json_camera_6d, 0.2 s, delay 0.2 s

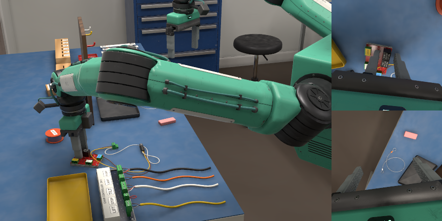R 57 -197 1402, 1 90 45, -65 35 -67, 110. L -238 112 1230, 8 90 43, 18 -43 88, 31. Camera 668, -1 -90 -45
{"right": {"position": [0.057, -0.197, 1.402], "rotation": [0.758, 0.280, -0.589, -0.652, 0.346, -0.674], "gripper": 0.110}, "left": {"position": [-0.238, 0.112, 1.230], "rotation": [-0.980, -0.010, 0.197, 0.182, -0.434, 0.882], "gripper": 0.031}}

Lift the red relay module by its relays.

{"right": {"position": [0.057, -0.197, 1.403], "rotation": [0.758, 0.281, -0.589, -0.652, 0.345, -0.675], "gripper": 0.110}, "left": {"position": [-0.238, 0.112, 1.230], "rotation": [-0.980, -0.010, 0.197, 0.182, -0.434, 0.882], "gripper": 0.000}}
